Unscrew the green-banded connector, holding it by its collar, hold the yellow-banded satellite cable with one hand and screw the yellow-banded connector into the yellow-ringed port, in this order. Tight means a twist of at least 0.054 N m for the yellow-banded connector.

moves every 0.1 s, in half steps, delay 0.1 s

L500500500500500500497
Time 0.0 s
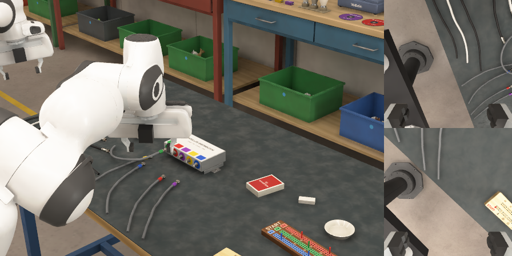C526 R472674587500599511600501493080e436616466 L372665693507600497592495538080e285604608

L514506501501504499500
L535516500501512499492
L558526498504522499500
L577534498506528497485
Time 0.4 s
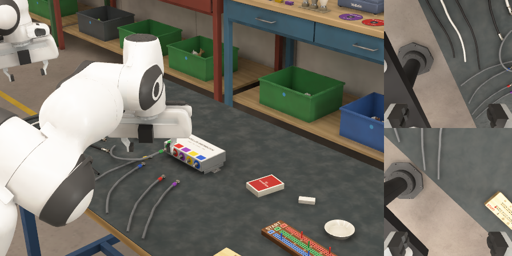C526 R472674587500599511600501493080e436616466 L379668693507600498596493529072e289603611

L589540497507532496500
L601546497509534498494
L603546498509536498500
L605546496509536498494
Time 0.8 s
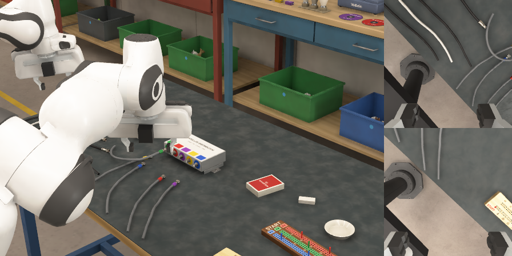C526 R472674587500599511600501493080e436616466 L400677692509600501600491503059e301601622

L603546498510536496500
L603546498510536496494
L605546496509536498500
L605546496509536498494
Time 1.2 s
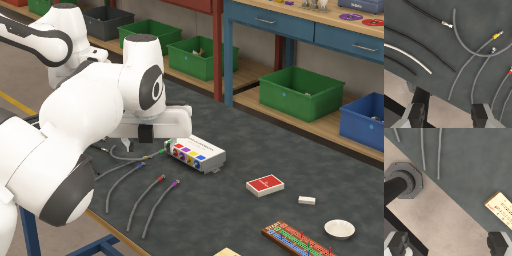C526 R472674587500599511600501493080e436616466 L423687692510599505596491475047e318603632

L603546498511536498500
L603546498511536498493
L606546498510536499500
L605546499510536499494
